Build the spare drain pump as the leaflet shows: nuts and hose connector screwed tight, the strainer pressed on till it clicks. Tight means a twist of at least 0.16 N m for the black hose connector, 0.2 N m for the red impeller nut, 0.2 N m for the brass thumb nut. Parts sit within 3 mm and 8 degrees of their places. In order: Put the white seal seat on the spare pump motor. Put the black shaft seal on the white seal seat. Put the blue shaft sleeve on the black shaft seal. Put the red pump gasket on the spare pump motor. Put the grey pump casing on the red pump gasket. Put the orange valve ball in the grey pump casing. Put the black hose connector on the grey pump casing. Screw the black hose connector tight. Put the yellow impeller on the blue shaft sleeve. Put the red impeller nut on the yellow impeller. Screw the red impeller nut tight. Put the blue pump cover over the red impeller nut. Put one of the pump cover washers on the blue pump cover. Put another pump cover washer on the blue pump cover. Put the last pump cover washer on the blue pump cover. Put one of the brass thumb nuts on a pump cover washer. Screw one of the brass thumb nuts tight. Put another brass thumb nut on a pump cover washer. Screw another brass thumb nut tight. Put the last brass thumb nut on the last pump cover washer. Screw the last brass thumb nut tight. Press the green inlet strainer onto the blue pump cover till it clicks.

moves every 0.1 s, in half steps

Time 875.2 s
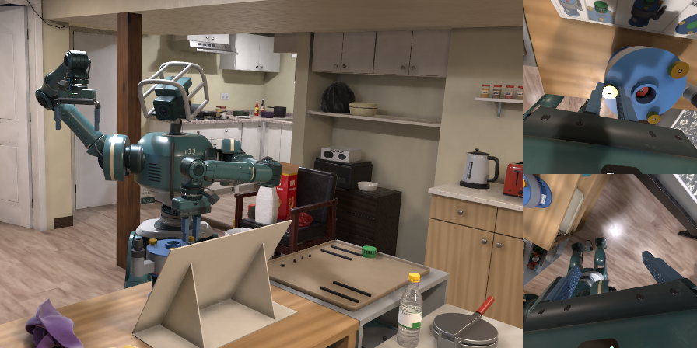C511 R355552673500600499400500493110e312528727 L455625624500600501423500436024e510579674

L500500500500536500500
L500500500498536500500
L500500500498536500500
L500500500500536500500
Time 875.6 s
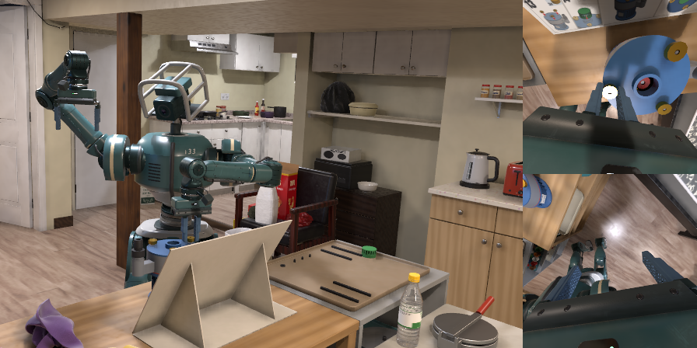C511 R355552673500600499400500493110e312528727 L454625624500600500409500459024e510579674

L502500500500540500500
L502500500500566500500
L502500500500592500500
L502500500500606500500
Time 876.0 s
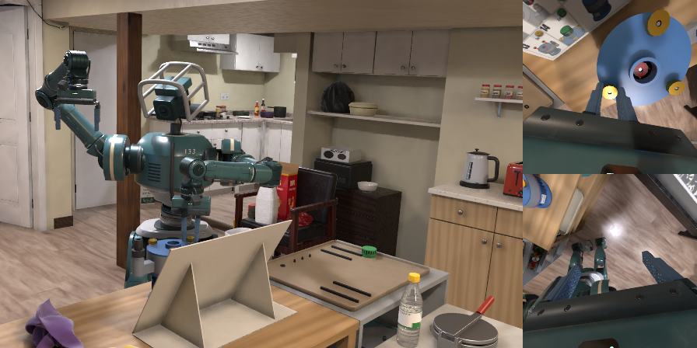C511 R355552673500600499400500493110e312528727 L454625624500600500400500505024e510580674

L502500500500610500500
L502500500498608500500
L502500500498602500500
L502500500500580500500
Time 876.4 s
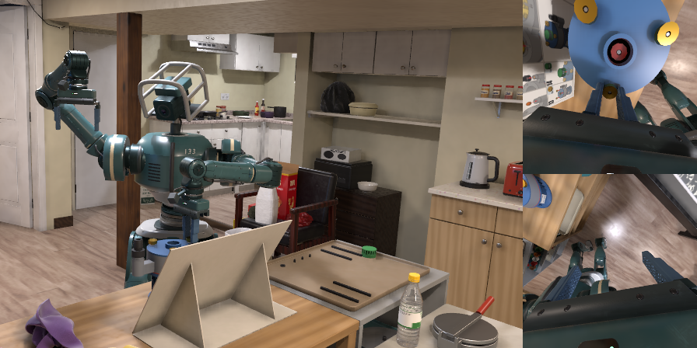C511 R355552673500600499400500493110e312528727 L454625624500600500434500575024e510580674

L502500500500552500500
L502500500500540500500
L502500500500536500500
L502500500500536500500
